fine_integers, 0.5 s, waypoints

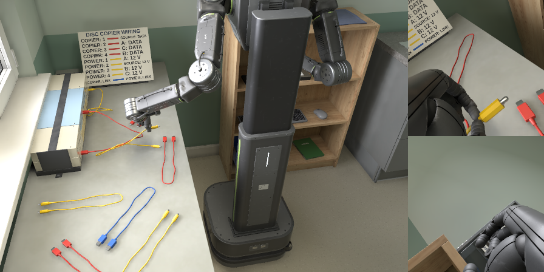R 335 -104 1048, 83 27 -49, 37 40 84, 12, tips 14 22 90, 14 57 91, 5 36 62, -8 33 56, -18 33 50. L -35 480 879, -1 -20 -98, -100 4 0, 0, tips 14 -31 90, 16 -44 92, 6 -38 55, -8 -35 49, -18 -34 45. Base. Camera -1256 499 1783, 77 -16 -62, -19 -98 1
33529,-10433,104784,10581,19709,9454,1223,1427,2189,9032,1423,5698,9149,544,3645,6228,-827,3344,5562,-1803,3261,5015,-3527,47964,87925,20663,-21539,2103,0,1373,-3148,9039,1583,-4375,9197,565,-3769,5466,-826,-3538,4892,-1787,-3425,4456,0,0,0

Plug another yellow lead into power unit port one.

33523,-10374,104791,10607,19712,9469,1269,1427,2183,9032,1418,5707,9097,544,3612,6277,-831,3341,5555,-1787,3256,5018,-3518,47956,88309,20650,-21547,2176,0,1779,-4954,7956,2006,-2768,7917,565,-3769,5346,-906,-3595,4761,-1777,-3498,4389,-19,3,2
